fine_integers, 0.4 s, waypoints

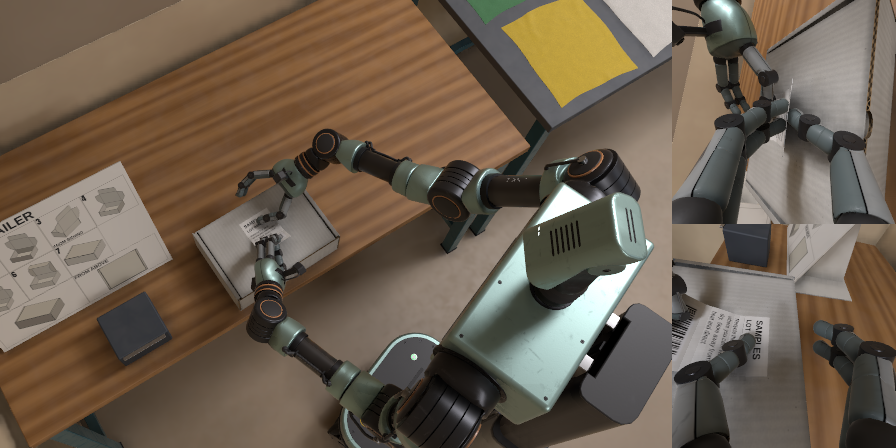R 649 2 907, 35 78 -52, 94 -28 21, 60, tips 0 -39 146, 12 38 147, -12 39 146. L 549 48 921, 52 -71 -48, -61 8 -79, 0, tips 0 11 145, 12 -3 146, -12 -4 146. Base. Camera 160 475 2476, 18 -33 -93, -79 -61 6
64910,191,90724,-18514,-15577,-12260,5965,0,-3857,14565,1151,3776,14671,-1152,3860,14643,54923,4780,92065,-13650,22457,-15607,0,0,1129,14461,1152,-283,14575,-1151,-406,14561,0,0,0

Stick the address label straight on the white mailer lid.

64942,186,90172,-18513,-15481,-12184,6015,0,-3800,14562,1151,3795,14687,-1152,3860,14637,54924,4764,92065,-13652,22459,-15608,0,0,903,14367,1151,-55,14488,-1151,-148,14462,23,36,3
